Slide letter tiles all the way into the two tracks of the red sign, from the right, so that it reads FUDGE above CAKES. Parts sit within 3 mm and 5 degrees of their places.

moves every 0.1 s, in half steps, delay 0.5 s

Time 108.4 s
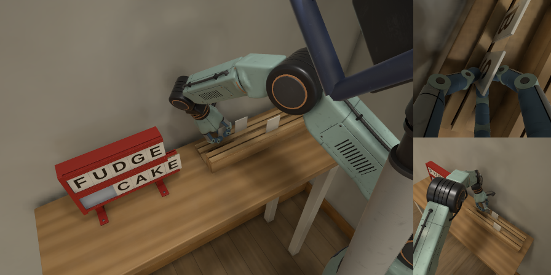C547 R506682418540589522547500411007t500489647i511507647m490506647e542585358

R500470500t500516491i485490487m519489488
R499458496505508505500i484490487
R495456491511518511500t500515492i484490488m517490488
R490460483519534525500
R487470474526548536500t500514493
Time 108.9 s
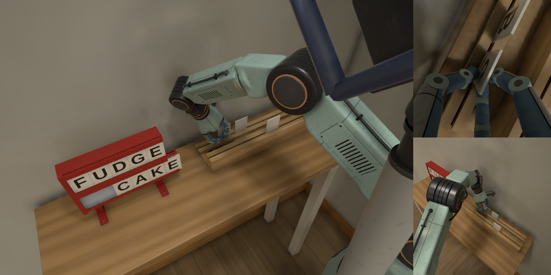C547 R506681418540589521547500411003t500488647i506504647m492505646e542584357

R488476470525554540500
R488482472523556543500
R487488476518558545500
R489490478514560544500
R491490479508560543500
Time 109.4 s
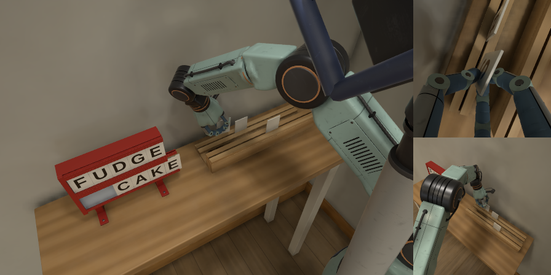C547 R505671416533591525528515405000t500490646i505504646m494504645e547574352

R491490479504560545500
R490492481500562544500
R488492480495562542500
R488492480489562541500
R488494480483562540500
